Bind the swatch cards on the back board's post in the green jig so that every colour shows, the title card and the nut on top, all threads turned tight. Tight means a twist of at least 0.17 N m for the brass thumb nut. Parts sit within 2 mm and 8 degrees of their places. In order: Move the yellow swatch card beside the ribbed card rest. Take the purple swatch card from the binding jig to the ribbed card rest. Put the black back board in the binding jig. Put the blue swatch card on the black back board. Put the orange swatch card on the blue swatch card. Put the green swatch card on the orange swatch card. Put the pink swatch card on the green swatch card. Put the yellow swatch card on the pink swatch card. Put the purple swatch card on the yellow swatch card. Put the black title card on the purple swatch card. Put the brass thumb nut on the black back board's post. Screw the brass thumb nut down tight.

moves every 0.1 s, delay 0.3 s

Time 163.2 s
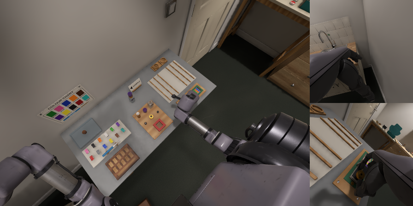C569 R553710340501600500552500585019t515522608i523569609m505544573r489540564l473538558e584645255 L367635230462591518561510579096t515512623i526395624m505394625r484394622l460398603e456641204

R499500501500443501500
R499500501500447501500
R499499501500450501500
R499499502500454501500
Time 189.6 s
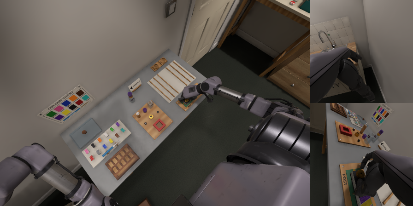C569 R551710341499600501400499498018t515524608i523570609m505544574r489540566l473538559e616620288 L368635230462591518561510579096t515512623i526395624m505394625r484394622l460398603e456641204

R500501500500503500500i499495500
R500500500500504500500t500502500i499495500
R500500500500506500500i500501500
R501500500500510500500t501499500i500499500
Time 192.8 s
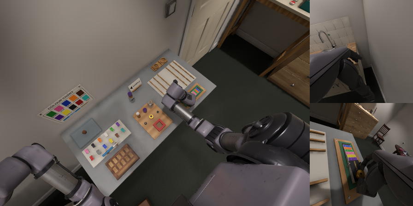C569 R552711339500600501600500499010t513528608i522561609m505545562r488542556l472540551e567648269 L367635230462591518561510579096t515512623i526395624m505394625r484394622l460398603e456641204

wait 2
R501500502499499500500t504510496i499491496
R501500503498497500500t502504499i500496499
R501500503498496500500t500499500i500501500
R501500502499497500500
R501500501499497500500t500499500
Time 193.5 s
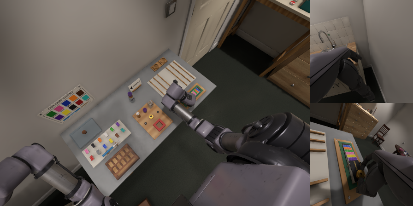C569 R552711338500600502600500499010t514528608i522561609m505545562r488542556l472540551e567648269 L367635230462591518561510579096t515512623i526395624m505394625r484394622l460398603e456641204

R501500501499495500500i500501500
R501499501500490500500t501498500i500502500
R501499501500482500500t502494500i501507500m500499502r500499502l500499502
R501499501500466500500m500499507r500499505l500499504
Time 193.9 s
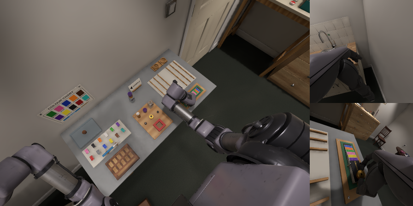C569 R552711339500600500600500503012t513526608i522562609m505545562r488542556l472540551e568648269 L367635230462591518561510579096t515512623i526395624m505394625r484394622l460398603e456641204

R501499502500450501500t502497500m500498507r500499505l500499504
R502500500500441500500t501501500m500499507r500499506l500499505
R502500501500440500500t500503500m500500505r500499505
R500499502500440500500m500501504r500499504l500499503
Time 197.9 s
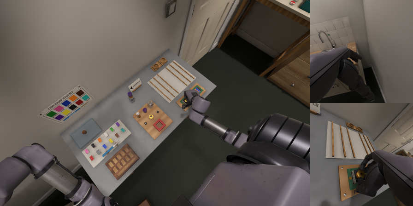C569 R552711340500600500502500600009t515528608i522562610m505544564r488541557l473539553e601639254 L368635230462591518561510579096t515512623i526395624m505394625r484394622l460398603e456641204

R500501499499553500500
R500501499499552500500
R499501499499554500500
R499500500498547499500
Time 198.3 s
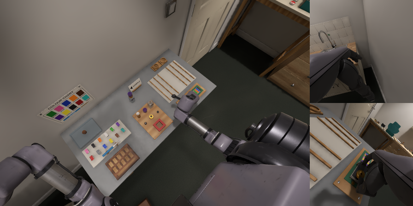C569 R552711340500600501570500571010t514528608i522561609m505545563r488542556l472540551e582646256 L367635230462591518561510579096t515512623i526395624m505394625r484394622l460398603e456641204

R500500500498528499500
hold
R501501501499502500500
hold
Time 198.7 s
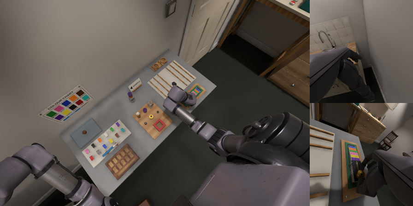C569 R552711339500600501600500509010t513528608i522561609m505545562r488542556l472540551e569648267 L367635230462591518561510579096t515512623i526395624m505394625r484394622l460398603e456641204

hold
R500500500500500500500
hold
hold
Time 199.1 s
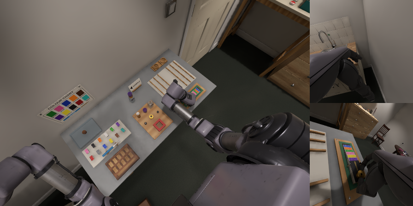C569 R552711339500600501600500498010t513528608i522561609m505545562r488542556l472540551e567648270 L367635230462591518561510579096t515512623i526395624m505394625r484394622l460398603e456641204

hold
R501500501499499500500t503509497i499492496r500501500
R501500501499497501500t501503499i500497499r500501500
R501500501499497501500t500499500i500501500r500499500
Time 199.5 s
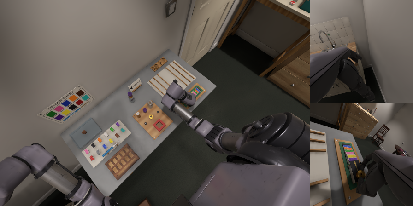C569 R552711339501600501600499498010t514528608i522561609m505545562r488542556l472540551e567648270 L367635230462591518561510579096t515512623i526395624m505394625r484394622l460398603e456641204

R501500501500497500500r500499500
R501500501500496500500t500499500i500501500
R501500500500495500500t500499500i500501500
R501500501500490500500t500497500i500503500
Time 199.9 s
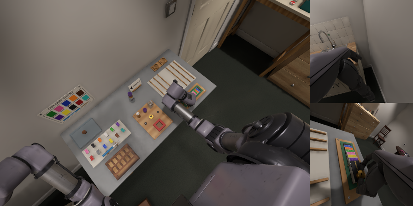C569 R552711339500600500600500502012t513527609i522562610m505545562r488542556l472540551e568648270 L367635230462591518561510579096t515512623i526395624m505394625r484394622l460398603e456641204

R500499500500483500500t502494500i501507500m500499503r500499503l500499502
R501499501500466500500m500498507r500499505l500499504
R501499501500450500500t502498500m500498507r500499505l500499505
R502500500500442500500t501502500m500499507r500499506l500499505
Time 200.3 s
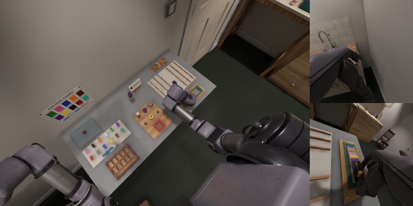C569 R552711339500600500599500513016t513524609i522564610m505545563r488542556l472540551e569648268 L367635230462591518561510579096t515512623i526395624m505394625r484394622l460398603e456641204

R501500501500440500500t501503500m500500505r500499505l500499504
R500500502500440501500
R499499502500439501500l500500502
R499499502501440501500r500500501l500500501
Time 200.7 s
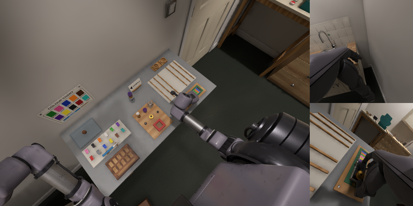C569 R553710340501600499569500573020t515521609i523569610m505543572r489540563l473538557e580647257 L368635230462591518561510579096t515512623i526395624m505394625r484394622l460398603e456641204

R499499502501440501500m500500501
R499499501500443501500
R499499501499447502500
R498499501499451502500
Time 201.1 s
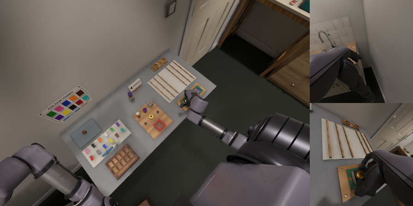C569 R552710340501600500490500600018t516523609i523569610m505543574r489540566l473538559e600639254 L367635230462591518561510579096t515512623i526395624m505394625r484394622l460398603e456641204

R499499502500454501500
R498500501500455501500
R498500501499454500500
R498499500499453500500
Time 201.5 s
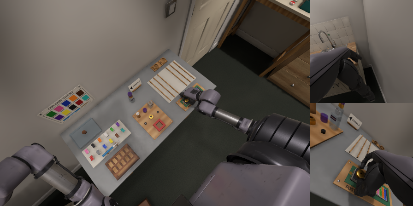C569 R552710341501600500426501568018t516523609i523569610m505543574r489540566l473538559e615628266 L368635230462591518561510579096t515512623i526395624m505394625r484394622l460398603e456641204

R497497500499461501500
R498497499499476502500
R499499499
hold
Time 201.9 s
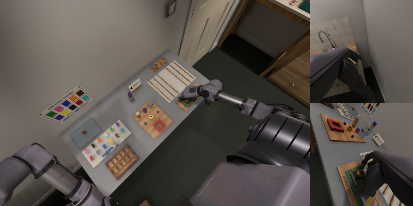C569 R552711341501600501401501510018t516523609i523569610m505543574r489540566l473538559e618621283 L368635230462591518561510579096t515512623i526395624m505394625r484394622l460398603e456641204

hold
R500501501499501500500t500502500i500497500
R500502500499502500500t500505500i500495500
R500502500500503500500i500495500
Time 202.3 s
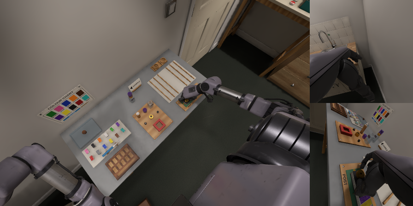C569 R551710341500600501400500497018t516523609i523569610m505543574r489540566l473538559e616620288 L367635230462591518561510579096t515512623i526395624m505394625r484394622l460398603e456641204

R500501500500504500500i500495500
R500501500500504500500i500495500
R500500500500505500500t500499499i500497499
R501500500500510500500t501507496i500492495m500500497r500501498l500500498
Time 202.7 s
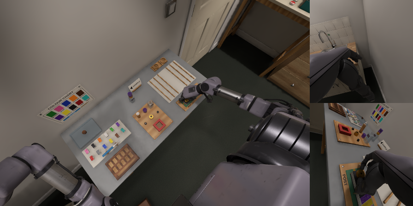C569 R551711341500600500400500500012t516527609i522565610m505543574r489540566l473538559e616621287 L368635230462591518561510579096t515512623i526395624m505394625r484394622l460398603e456641204

R502501500500516500500t502514494i499487492r500500497
R502502500500528499500t502515494i499486492m500500497r500500497l500500497
R502501500500539499500t502517494i499484492m500500497r500500497
R502501500501544500500m500500497r500500497l500500498
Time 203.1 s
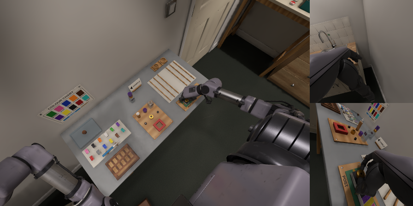C569 R551711341500600500401500511010t515528607i522562609m505543573r489540565l473538558e617621286 L367635230462591518561510579096t515512623i526395624m505394625r484394622l460398603e456641204

R502501500501544500500m500500497r500500497l500500498
R502501500501544500500i499483491m500500497r500500497l500500498
R502501500501547500500
R502501500501548500500m500500497r500501497l500501498
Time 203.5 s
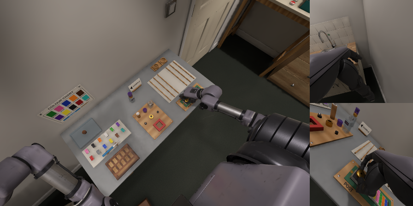C569 R552711341500600500420500560009t514529608i522562609m505543569r489540561l473538556e617625273 L367635230462591518561510579096t515512623i526395624m505394625r484394622l460398603e456641204

R502501499500548499500
R502501499500549499500
R501501499500549499500m500501498r500501499l500501498
R501501500501544499500
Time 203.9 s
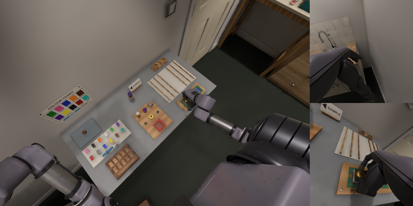C569 R552711340499600500472500596009t514528608i522562610m505543565r488541557l473538553e609634259 L367635230462591518561510579096t515512623i526395624m505394625r484394622l460398603e456641204

R501501500500537499500
R501501500500532499500
R501501500500531499500t506517492m500501500r500501500l500501500
R501501499500530499500
